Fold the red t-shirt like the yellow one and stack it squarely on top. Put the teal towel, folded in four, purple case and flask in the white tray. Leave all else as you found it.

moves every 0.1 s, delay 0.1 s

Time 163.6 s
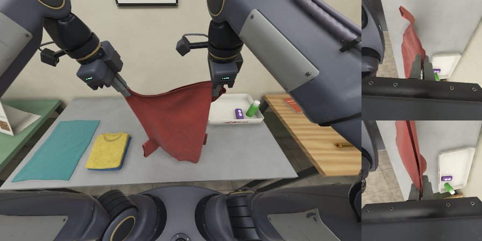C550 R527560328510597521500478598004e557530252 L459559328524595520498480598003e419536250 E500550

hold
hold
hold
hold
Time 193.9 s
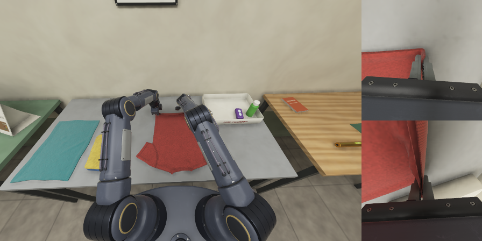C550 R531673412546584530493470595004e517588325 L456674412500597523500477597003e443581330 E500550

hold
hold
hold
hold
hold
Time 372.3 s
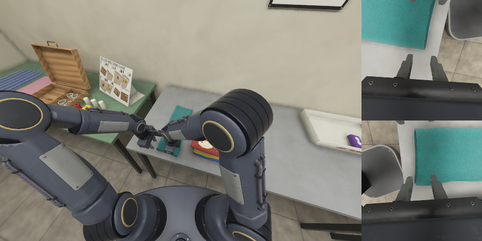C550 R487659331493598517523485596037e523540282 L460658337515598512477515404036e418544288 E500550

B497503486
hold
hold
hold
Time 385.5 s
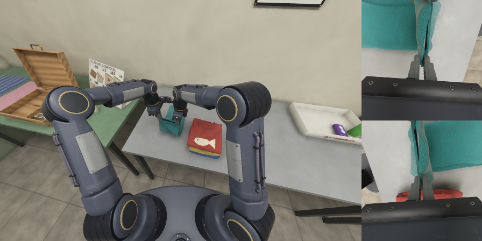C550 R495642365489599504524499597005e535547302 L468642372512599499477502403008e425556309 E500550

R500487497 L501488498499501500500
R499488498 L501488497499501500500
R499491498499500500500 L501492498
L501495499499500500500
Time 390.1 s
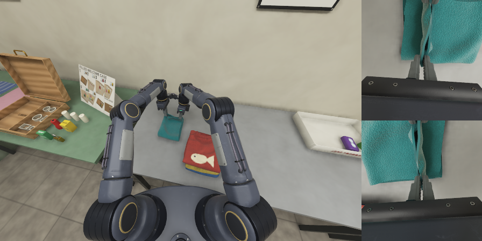C550 R500664392486599492523511597004e533579327 L474664399509599486477488403008e446591334 E500550

R502510504 L502510504
R502505502499500500500 L501505502
R501502500
L500500499
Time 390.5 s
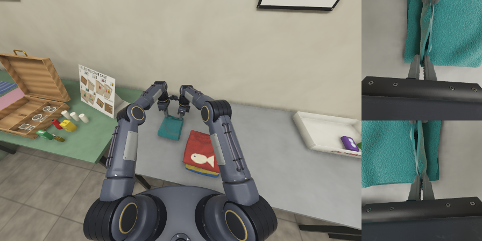C550 R500667394485598491523513596004e533583329 L474667401509599486477488403008e448596335 E500550

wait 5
R499499499
hold
hold
hold
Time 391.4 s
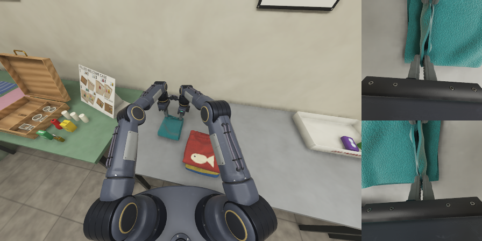C550 R500667394485598491523513596004e533583329 L474667401509599486477488403008e448595335 E500550

R501501498 L500500499
R501502499501500500500 L500501499
R501504500 L501503499
R502506501 L501505500
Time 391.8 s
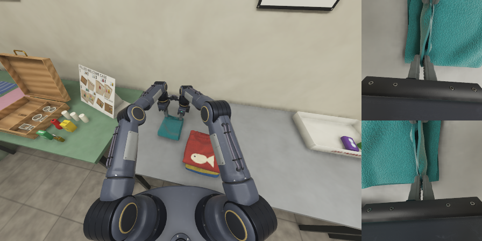C550 R500668394485599492523512597004e533583329 L474668401509599486477488403008e448596335 E500550

R502508501501500500500 L501505500
R502508502501500500509 L501505500500500500497
R501505501501500500500 L500503501501500500505
R501503502501500500510 L500501501501500500510
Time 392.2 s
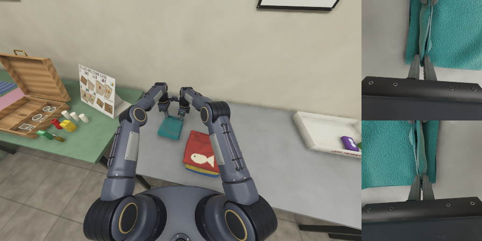C550 R501671395485599492523511597006e533585329 L475670402509599486477489403008e449598335 E500550

R502500502502500499505 L500500501502500500500
R502499502502500499503 L501499501
R501498502 L501499502
R501499502501500500513 L501499502501500500506
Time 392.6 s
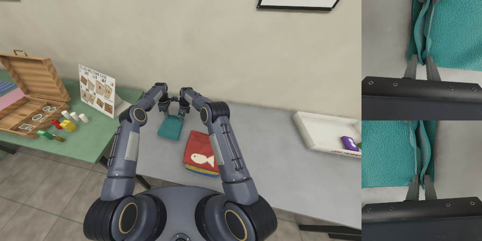C550 R501671396486599495523509597011e533586330 L475670404509599488477490403018e450599336 E500550

R501499502501500500500 L501499502502500499500
R501499502502500500511 L501498502502500499503
R502498503503500499500 L502498503503500499500
R502498505503500499500 L502498504503500500500
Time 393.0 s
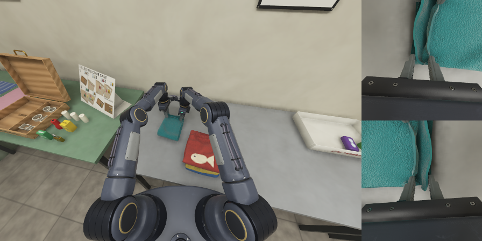C550 R502671398487599497523506597027e533585329 L475670405511599491477493403027e449599335 E500550

R502496506503500499500 L501496505503500500500
R502496506504500499504 L502496506504500499504
R502493506505500499500 L502493506505500499500
R502490506505500499500 L502490506505500499500
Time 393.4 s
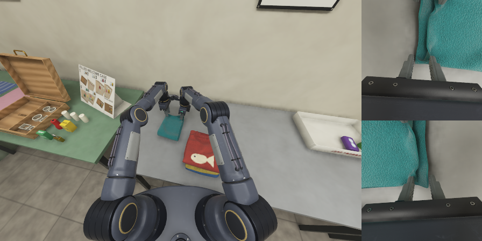C550 R502669401488599502523501597031e532584329 L476668408511599496477499403031e449598335 E500550

R501486506506500499500 L502486506506500499500
R501484505506500499504 L502484504506500498504
R501481500504500499500 L500481499
R500479494501500499503 L499480494501500500503
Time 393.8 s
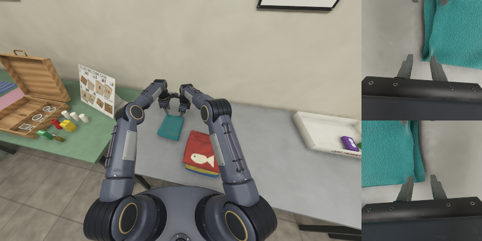C550 R503663403490599509523493597035e532579327 L476662410513599503477506403035e447591334 E500550

R498477489 L498479489
R497477484500500500503 L497479484500500500503
R496482482 L496483481
R495486480501500500503 L496487480501500500503
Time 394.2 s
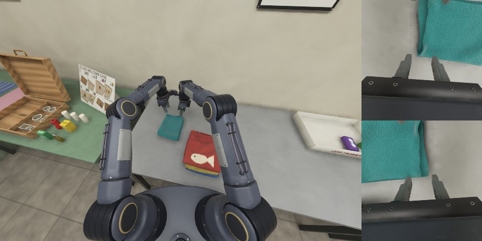C550 R501654397490599510523493597041e533570322 L475654405513599503477506403041e442581330 E500550

R496491478501500500500e497480486 L495492479501500500500
R495493476501500500503 L494493476501500499503
R494495473501500500500 L494494471501500499500
R494496471501500500500 L494495469501500500500
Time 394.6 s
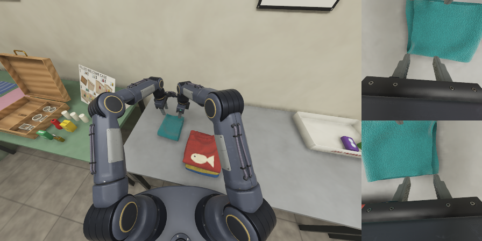C550 R499652388490599511523491597047e532561315 L473652395514599505477508403047e434571323 E500550

R494497471501500499500 L493497470501500500500
R495498474501500499503 L494498473501500500503
R496498480 L495498480
R498499487 L497498487
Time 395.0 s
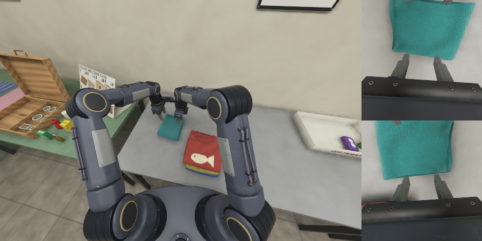C550 R497651378491599513523490597050e532554309 L470651384514599507477510403050e429562316 E500550

R499499494 L499499493
hold
hold
hold
R499500495501500500500 L500500496501500499500
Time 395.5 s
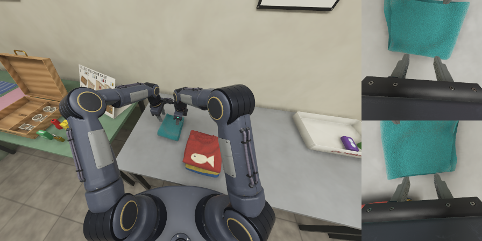C550 R496651376491599513523490597050e532553308 L470651383514599506477510403050e428562315 E500550

R498500490 L499500492
R495500483502500500500 L497501485502500499500
R493502477503500500500 L496502480
R492505473503499500500 L494505476503500499500e487492486
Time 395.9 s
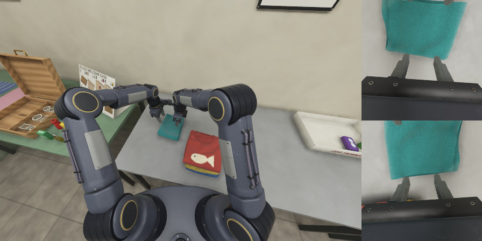C550 R495651372491598515523488596050e531550304 L469651379515598508477512403050e425558311 E500550

R492508472503499500500 L494508475503501499500
R492511475503500500500 L495511478503501499500
R494513478503500500500 L496513482503500498500
R496514485503500500500 L497515487503500498500
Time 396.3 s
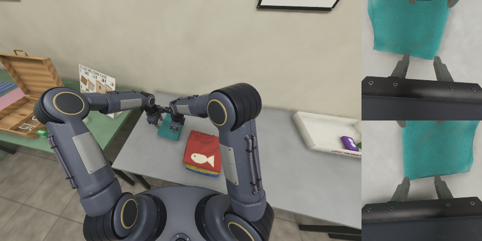C550 R491655361491598519523483596050e528547298 L467655370517598513477516404050e421555306 E500550

R497516489503500500500 L498516490503500499500
R499519493503500500500 L500519494503500499500
R500521497 L500521498
R500521499 L500521499
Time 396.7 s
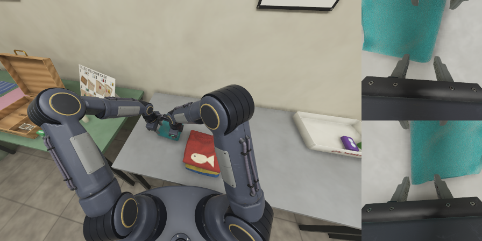C550 R490663357491597524523479595050e523549299 L466663366519597517477521405050e420557307 E500550

R500520500 L501519499
R501517499 L501516499
R501513499 L501513499
R501511499 L501511499
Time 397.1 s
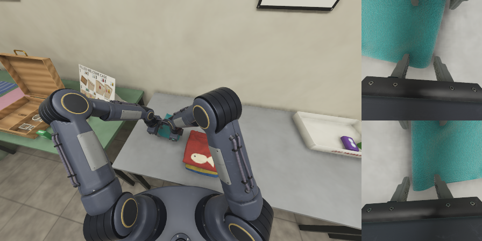C550 R490671357491597523523479595050e521553302 L466671366519597517477521405050e421560311 E500550

R501509499 L501510499
R501506499 L501507499
R501504499 L500503499
L501502499
